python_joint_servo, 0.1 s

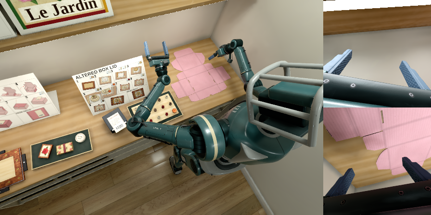R joints 51 9 -8 53 20 -83 -8, 667 -239 122, 34 15 -93, -19 98 9, 110. L joints 42 51 -55 104 120 50 90, 618 272 384, 91 4 41, 19 -93 -32, 110. Torso joints 473. Base. Camera -33 469 1063, 36 -18 -91, -25 -96 9
right.servo_j([0.884, 0.149, -0.139, 0.921, 0.353, -1.444, -0.148])
right.gripper.move(0.110)
left.servo_j([0.735, 0.882, -0.965, 1.808, 2.097, 0.876, 1.564])
left.gripper.move(0.110)
torso.move(0.473)
base.move(0.000, 0.000, 0.000)

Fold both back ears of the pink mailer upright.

left.servo_j([0.796, 0.807, -1.026, 1.729, 1.934, 0.581, 1.528])
